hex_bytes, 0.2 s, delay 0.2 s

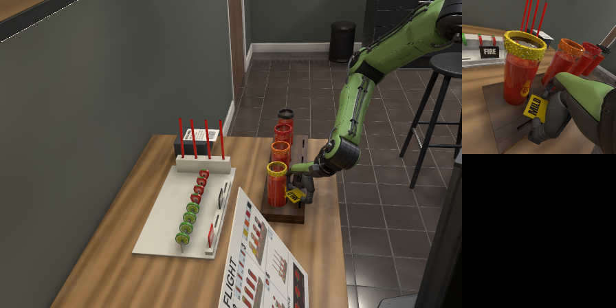R 142 776 947, -21 97 -11, -48 0 88, 28, tips 17 17 107, 17 76 108, 6 44 66, -10 41 59. Base. Camera 1644, -3 55 84, 100 6 0

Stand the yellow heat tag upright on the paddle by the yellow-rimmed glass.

8057FA7C781C7FE792DCF800800800800800800800800800800800800800800800
